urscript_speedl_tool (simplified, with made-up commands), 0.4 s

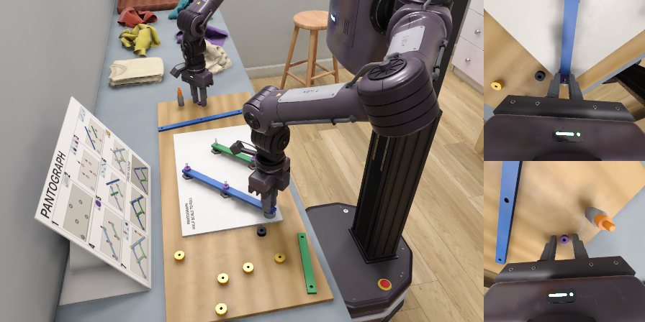R -176 736 1246, 0 100 0, -77 0 64, 31. L 44 706 692, 0 100 0, 58 0 82, 16. Base. Camera 1541, -2 63 77, 100 3 0

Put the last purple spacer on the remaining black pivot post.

right: speedl(in_tool([0.000, 0.000, 0.000, 0.00, 0.00, 0.00]), a=5)
right: rq_move(255)
left: speedl(in_tool([0.000, -0.002, -0.001, 0.00, 0.00, 0.00]), a=5)
left: rq_move(184)
set_base([0.000, 0.000, 0.000])
